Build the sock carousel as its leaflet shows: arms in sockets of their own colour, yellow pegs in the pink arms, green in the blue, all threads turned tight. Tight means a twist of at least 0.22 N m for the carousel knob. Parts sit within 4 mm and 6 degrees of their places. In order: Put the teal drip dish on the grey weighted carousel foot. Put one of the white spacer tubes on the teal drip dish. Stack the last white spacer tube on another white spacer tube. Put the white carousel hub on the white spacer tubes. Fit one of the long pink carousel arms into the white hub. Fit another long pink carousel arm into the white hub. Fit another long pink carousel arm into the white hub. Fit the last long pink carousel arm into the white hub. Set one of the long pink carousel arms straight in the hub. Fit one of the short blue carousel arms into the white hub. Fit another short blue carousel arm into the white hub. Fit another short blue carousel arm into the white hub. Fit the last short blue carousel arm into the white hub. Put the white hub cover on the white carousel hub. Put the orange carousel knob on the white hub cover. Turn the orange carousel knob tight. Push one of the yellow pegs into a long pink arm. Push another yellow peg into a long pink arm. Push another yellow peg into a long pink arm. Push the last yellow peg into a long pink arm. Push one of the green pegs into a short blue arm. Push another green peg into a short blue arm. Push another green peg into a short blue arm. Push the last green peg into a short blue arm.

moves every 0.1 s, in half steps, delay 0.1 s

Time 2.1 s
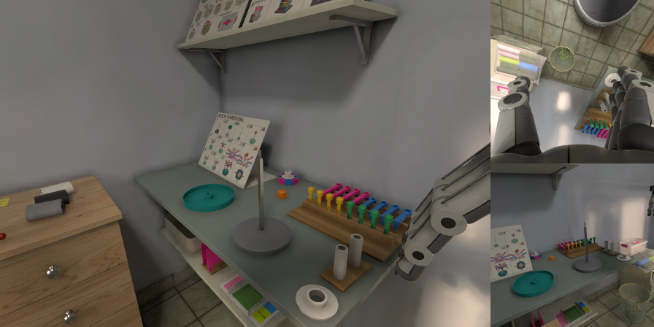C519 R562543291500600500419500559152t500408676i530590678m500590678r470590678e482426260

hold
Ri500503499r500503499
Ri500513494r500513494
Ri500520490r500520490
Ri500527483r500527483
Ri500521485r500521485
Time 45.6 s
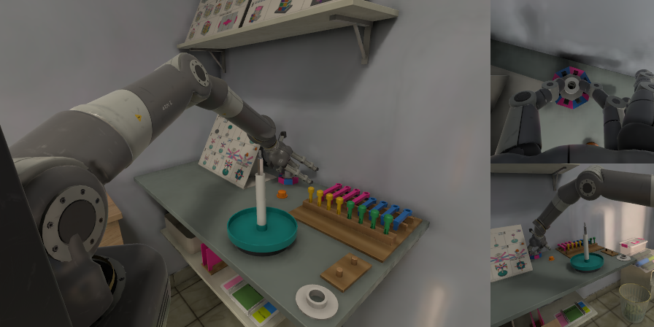C519 R544598503543576548578496437021t500476675i530613666m500520677r470611668e467503393

R499456476496496504500i500492505r500494503
R503444458492494504500i500493504r500497502
R499436438490488506500i500493504r500496502
R494434418488480508500r500495503
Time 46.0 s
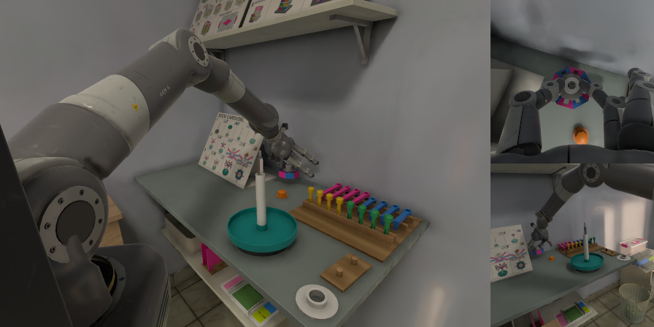C519 R544588496539579547580495441021t500476675i530604672m500520677r470606671e469492389

R490432408488474508500i500496502r500497502
R482430408490466506500i500497501r500497502e552400403
R474430415492460504500e554410395
R470430419496458502500i500497501r500500499e550424393
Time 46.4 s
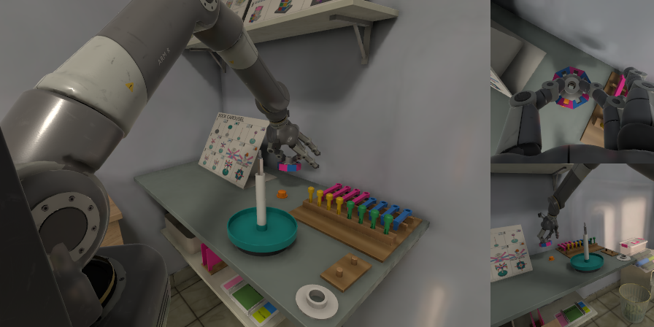C519 R540573476526583549592495460021t500476675i530598675m500520677r470602674e477469371

R468434423498456502500i500496501r500501499
R470436429500456502500i500497501r500499500
R473438433502458502500r500496502
R473438435504460502500
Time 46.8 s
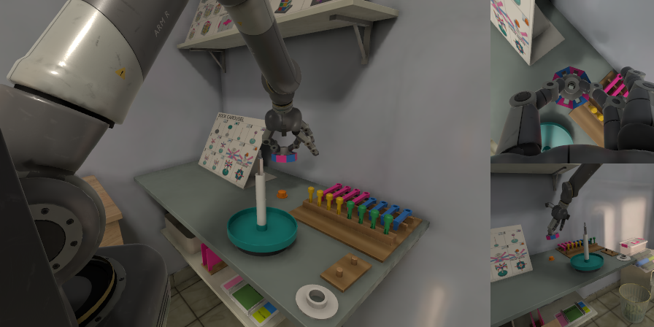C519 R533558460510583554599494492021t500476675i530594676m500520677r470601674e485454348

R471438435504460504500
R470436429504458504500r500497501
R470434423506456504500
R468434417506456506500
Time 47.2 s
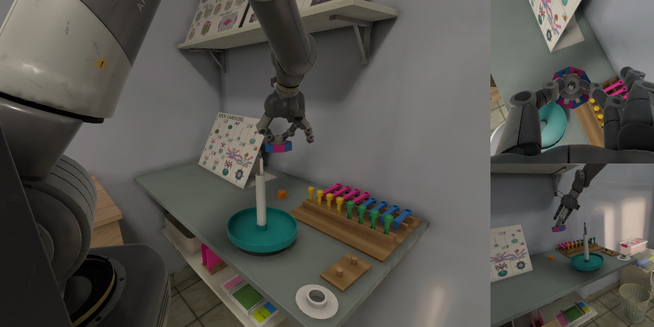C519 R526545444492581558597493522021t500476675i530594676m500520677r470596676e487447329

R468438413506456506500r500498500
R468448407504456506500
R468460401504456506500
R468476403502458506500
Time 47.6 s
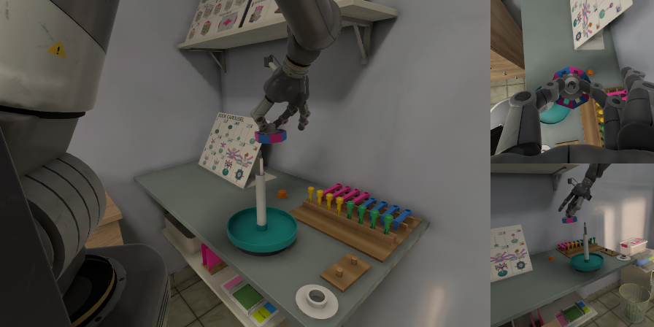C519 R518532424472578555585493552021t500476675i530594676m500520677r470594676e482441314

R472492413500462506500
R476504431500468506500e492496496
R485508452500478506500e494498504
R487508472500486504500
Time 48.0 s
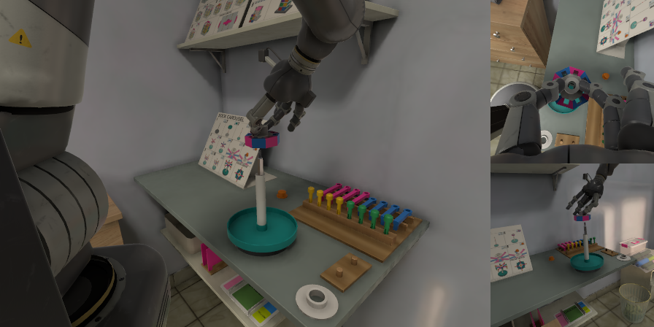C519 R511531406458577548570494571021t500476675i530594676m500520677r470594676e477439309

hold
hold
hold
R500500500498498500500
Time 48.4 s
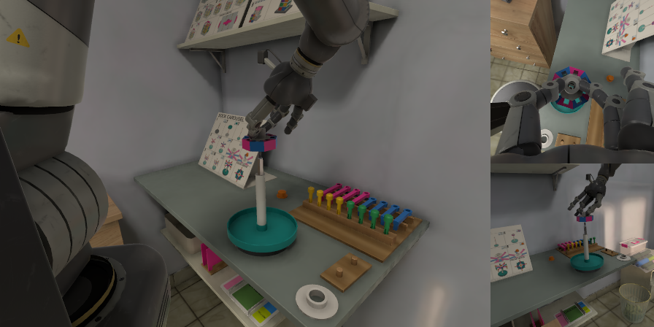C519 R510532404455576546567495574021t500476675i530594676m500520677r470594676e476439309

R502502500498496500500
R502504502498496502500
R500506504498496502500
R500506502498494502500
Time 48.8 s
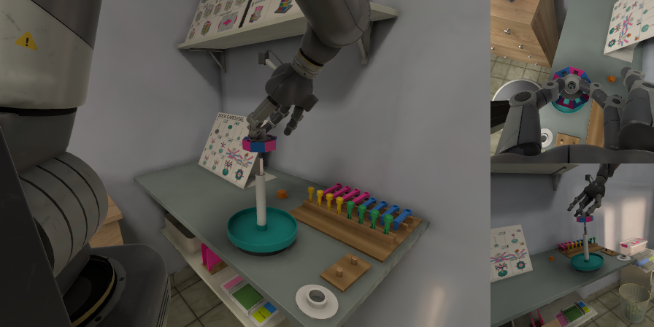C519 R511532404453576544565496576021t500476675i530594676m500520677r470594676e479440310

R500506502
R502512502500496500500
R500518500
R500522500
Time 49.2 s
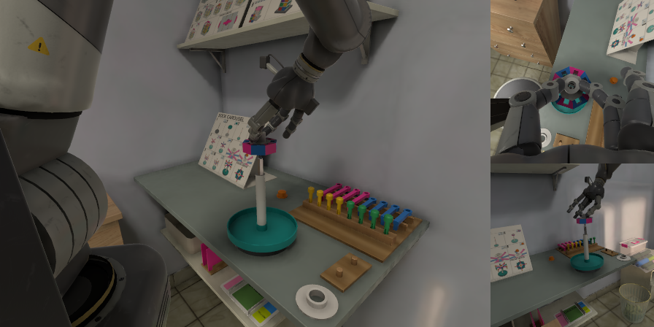C519 R510535405451576542562497578021t500476675i530594676m500520677r470594676e482441311

R500524500
R500526500
R500528500
R500528498
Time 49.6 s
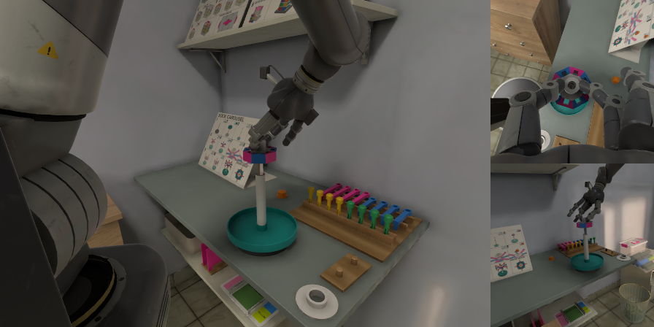C519 R510540405451576542562497578021t500476675i530594676m500520677r470594676e485442311

R500530498
R500532500
R500532500
R500526500
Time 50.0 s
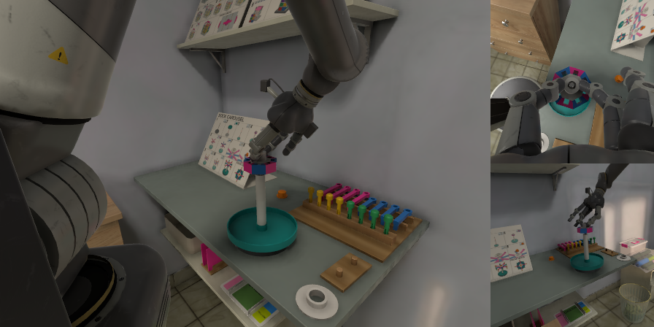C519 R511548405451576542562497578021t500476675i530594676m500520677r470594676e488444312

R498518500
hold
R500502498
hold
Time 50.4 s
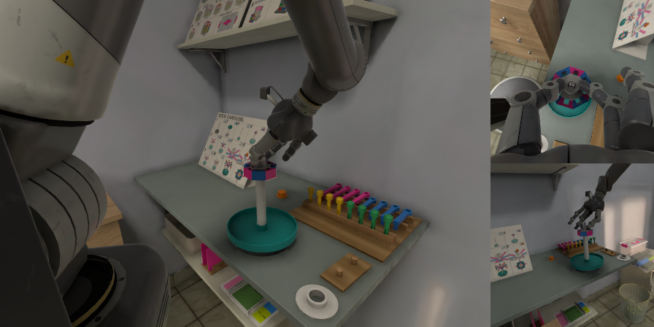C519 R510551405451576542562497578021t500476675i530594676m500520677r470594676e490445313

hold
R500500500t500520492m500471487
Rt500507498m500490497
R500498500t500499500m500501500
R502494500t500498500m500502500
R506490496t500497500m500502500
R510482490t500496500m500503500
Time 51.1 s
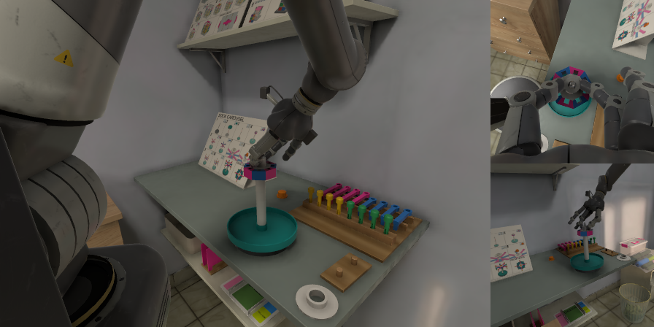C519 R511550405451576542562497578026t500474675i530594676m500523678r470594676e490445312

R518474484t500493500i500514493m500508500r500513493
R522470482t500495500i500517491r500522488
R520472486i500517490
R514480490i500516489r500513492
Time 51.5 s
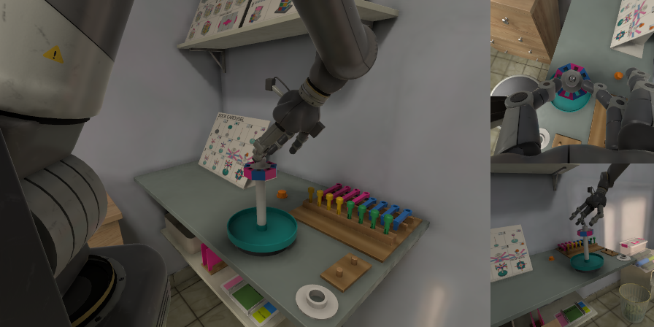C519 R514545401451576542562497578038t500468675i530605671m500529678r470606670e488443311

R506490494t500499501i500513490r500511492
R502498498i500509493r500508493
Ri500505496
Rr500502498
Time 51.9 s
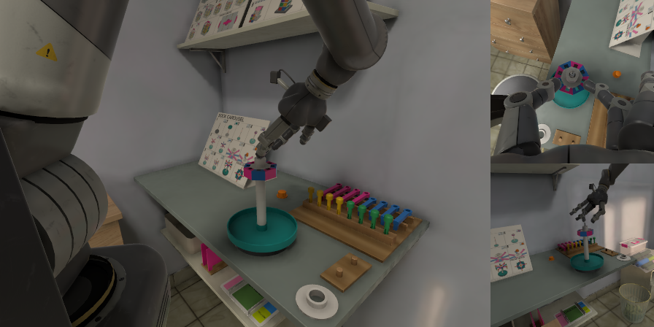C519 R516542400451576542562497578041t500467676i530622659m500531678r470623659e487443310

R500500500498500500500t500505500i500501499m500497501
R506496498496498496500t500511500m500489501
R514494494494492490500t500507498i500499501m500490498r500502498
R524492489492486484500t500503500i500501499m500497500r500503497
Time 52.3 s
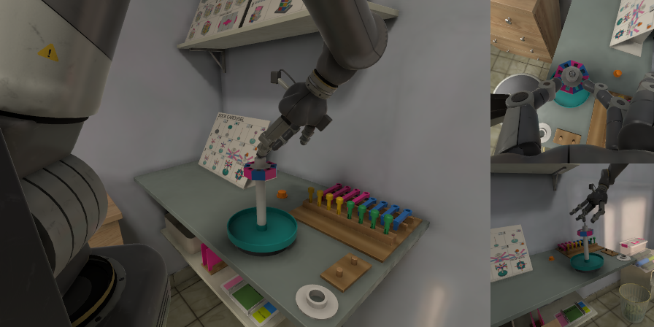C519 R517542400452578540562498579034t500471676i530623658m500528679r470622660e487443311

R532492487487482476500t500503499m500495499r500503497
R536496491483478468500t500512496i500499501m500482494r500501499
R536504495483474464500t500502500i500502498m500498500r500504496
R536516503483470460500t500505499i500501499m500494498r500503497
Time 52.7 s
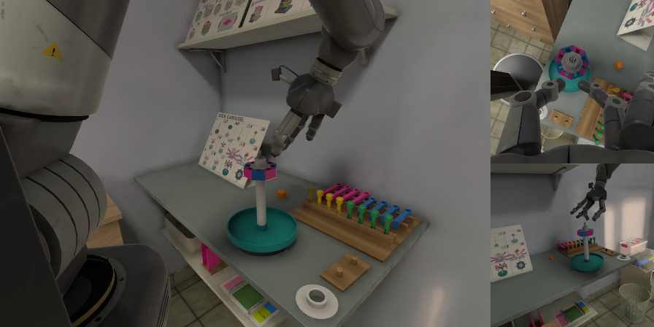C519 R523541397461588527550495587016t500477675i530622659m500517676r470621661e486443313

R536526513485468458500t500497502i500503497m500508503r500505496
R537536531489466458500r500503497e511510528
R541546545493464460500r500505496
R549554561497462462500i500504496
